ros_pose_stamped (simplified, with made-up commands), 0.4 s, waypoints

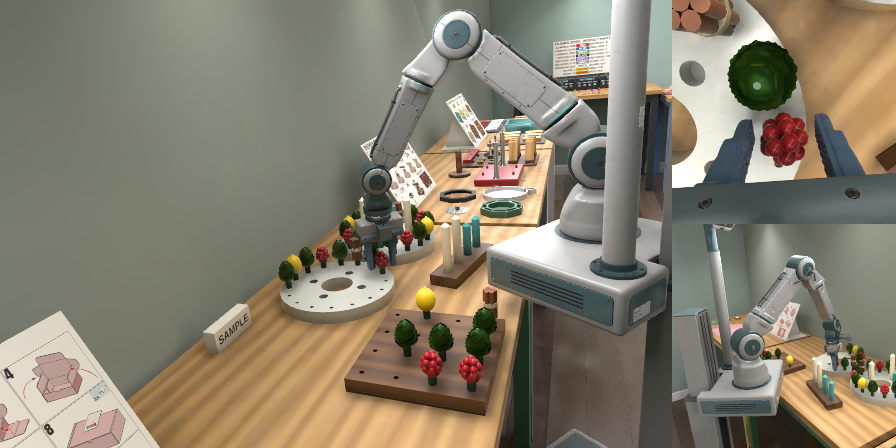R 431 309 61, 8 -2 -100, -26 -97 0, 49. Base. Camera -548 968 559, 83 -46 -31, -52 -85 -12
pose: {position: {x: 0.4313, y: 0.3094, z: 0.0611}, orientation: {x: 0.991, y: -0.130, z: 0.042, w: 0.007}}
gripper: {position: 0.0491}
base: {forward: 0.0000, left: 0.0000, turn_left: 0.000}

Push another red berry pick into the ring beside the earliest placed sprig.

pose: {position: {x: 0.4157, y: 0.3170, z: 0.0951}, orientation: {x: 0.991, y: -0.130, z: 0.042, w: 0.006}}
base: {forward: -0.0001, left: 0.0000, turn_left: 0.000}
